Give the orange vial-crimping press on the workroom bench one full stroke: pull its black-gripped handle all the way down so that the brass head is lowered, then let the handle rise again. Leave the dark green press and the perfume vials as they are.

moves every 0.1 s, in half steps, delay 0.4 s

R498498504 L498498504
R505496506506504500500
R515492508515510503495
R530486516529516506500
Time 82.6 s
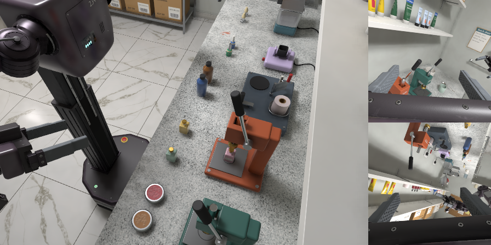C552 R442603324576531557435543563110e329578349 L508587424522508403406476477110e478633543

R548478525543522510493 L498500501
R557476530553526515500
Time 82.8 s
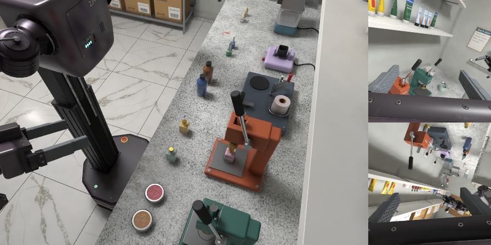C552 R442603324576531557435542564110e329578349 L508587424522508403406476477110e478633543

R559476531557526517496
R556476531555526518500
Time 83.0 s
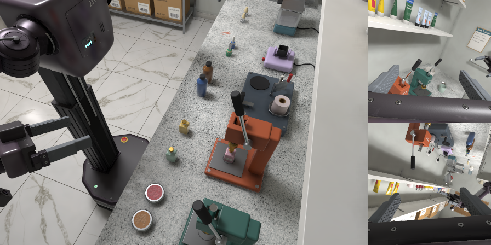C552 R444602325579527556438536570105e329580349 L508587424522508403406476477110e478633543

R554478532555526521497
R554482532554524522500
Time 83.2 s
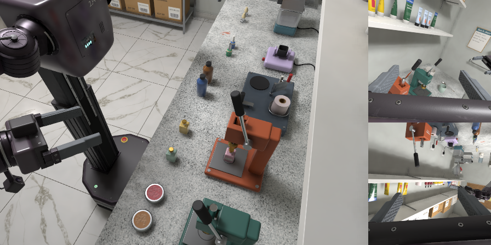C552 R451599328582521553444519580101e328584347 L508587424522508403406476477110e478633542

R555484530554524522496
R553486528553524525500
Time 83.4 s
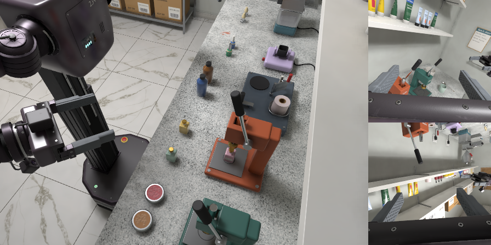C552 R457597331586516549451496587097e328588345 L508587424522508403406476477110e478633542

R552490526553524528497
R552492526552526529500
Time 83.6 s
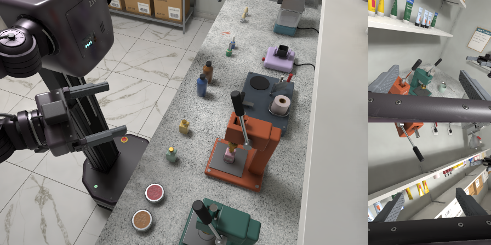C552 R464595335589513543461473588094e329591343 L508587424522508403406476477110e478633542

R552492526550528531496
R550492528547528530500
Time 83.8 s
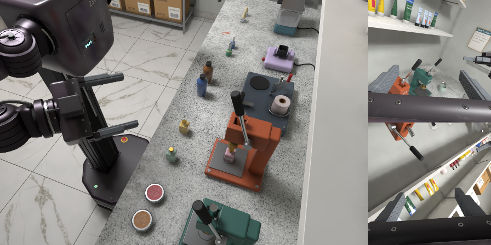C552 R470593338592513538473452583090e331593340 L508587424522508403406476477110e478633542

R550492528545528530497
R549492526543528532500
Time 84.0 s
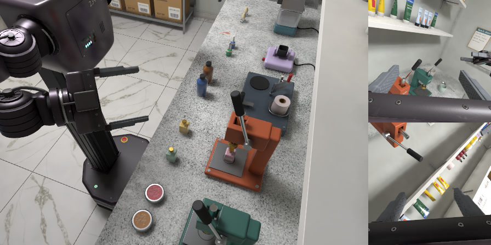C552 R477593340593517532486433573087e335593336 L508587424522508403406476477110e478633542

R547492523542530530496
R545496522540532531500e676540453 Le502498499
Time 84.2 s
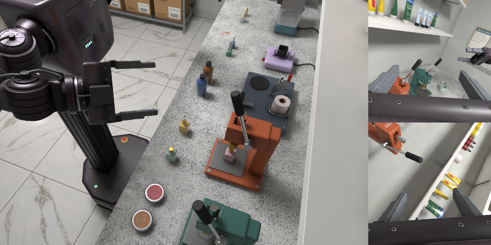C552 R483592343594522526502420560083e341595331 L508587424522508403406476477110e478633542

R544496523537534531497e676508477 Le502498499
R542496527535536531500e653470500
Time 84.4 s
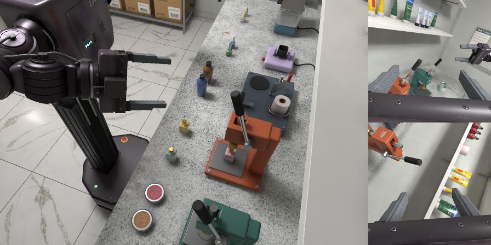C552 R489591346593529520518412544080e350597324 L508587424522508403406476477110e478633542

R539500527533538532496e620438513 L495498507
R535502522532542531500e581408523
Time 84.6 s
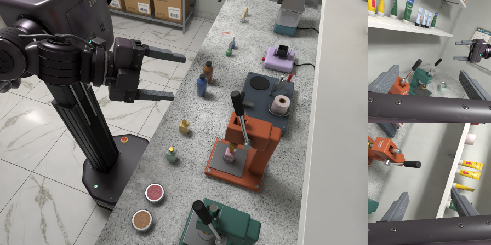C552 R494590348592537515532409526076e367603316 L508587424522508403406476477110e478633542

R531504518532544528500e549396529
R530504514532546525500e534396537
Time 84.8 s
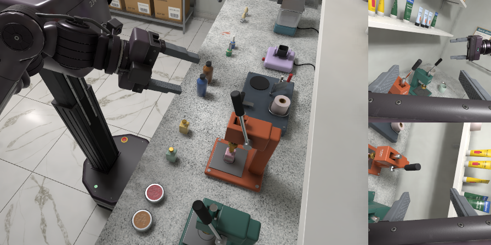C552 R499590350588546510545411508073e386604313 L508587423522508403406476477110e478633543

R530506511531548524500e536398548
R529508509531552521500e540410555
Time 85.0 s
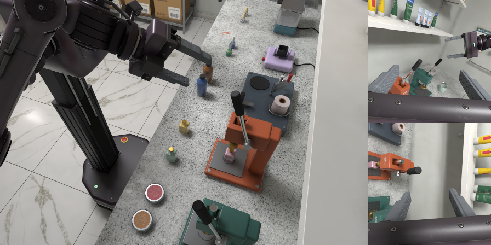C552 R504590353583556503556418489069e399598315 L508587424522508403406476477110e478633543

R528512511531554518500e543424558
R526514512530554516500e542436561
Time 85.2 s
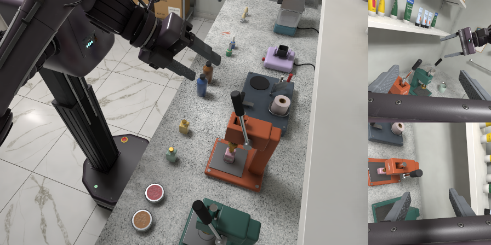C552 R508591355577564497560426469069e405586318 L508587424522508403406476477110e477633543

R525514513532554515500e544448563
R523518514532554512500e544458563
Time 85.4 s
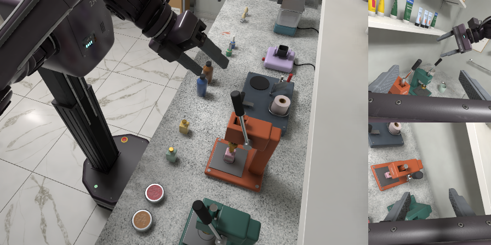C552 R512592356570571491559437449069e408575323 L508587424522508403406476477110e477633543

R522522513530554511500e541464563
R522524510531556508500e538470562
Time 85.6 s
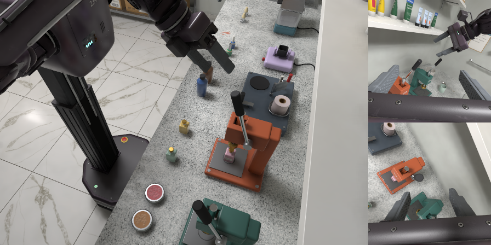C552 R515594357562577486550448431069e413566329 L508587424522508403406476477110e478633543

R522526507532556507500e537478558
R521530506529556506500e536486554
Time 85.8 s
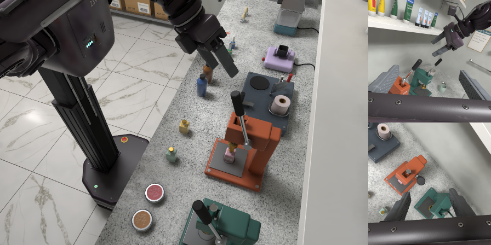C552 R519595359554583484536460416069e417560336 L508587424522508403406476477110e478633543

R518532503529554506500e536492551
R513532502525548505500e531500539
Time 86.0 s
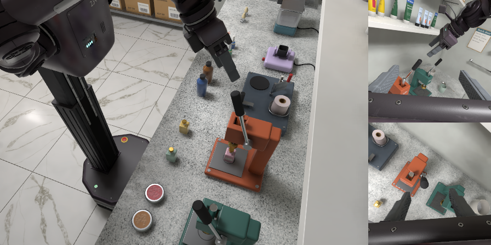C552 R521598360547587483518471406069e422556343 L508587424522508403406476477110e478633543

R508524501518536503500e525502529
R503514500511522501500e517502520
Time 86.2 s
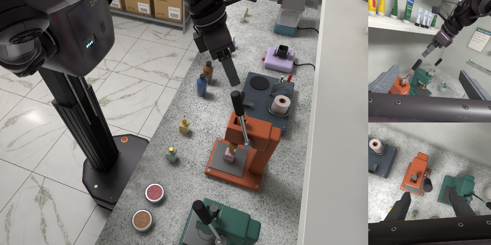C552 R524601361541590484497483401069e425553350 L508587424522508403406476477110e478633543

R497504500506510500500e511502509
hold
